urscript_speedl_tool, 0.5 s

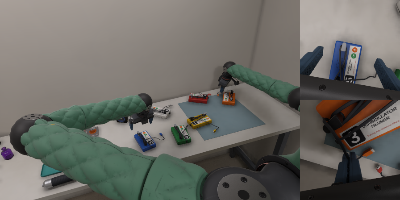R 463 813 1326, -8 97 24, -64 13 -75, 1. L -110 732 896, -16 92 35, 91 0 41, 102. Camera 845, -4 54 84, 100 8 0

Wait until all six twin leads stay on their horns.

speedl(in_tool([-0.001, 0.025, -0.075, 0.01, 0.00, -0.41]), a=5) # right
rq_move(255) # right
speedl(in_tool([0.000, 0.000, -0.001, 0.00, 0.00, 0.00]), a=5) # left
rq_move(18) # left
